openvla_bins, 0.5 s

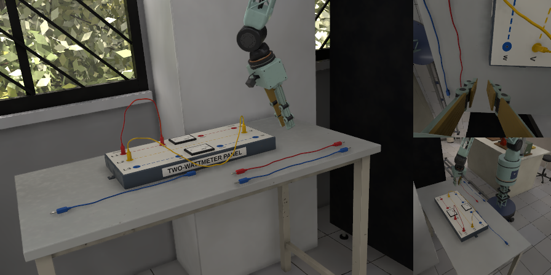R 288 -61 1487, 41 81 41, -35 -28 89, 30. Camera 521, -9 -95 -30

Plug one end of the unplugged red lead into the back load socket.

156 147 103 154 143 62 43
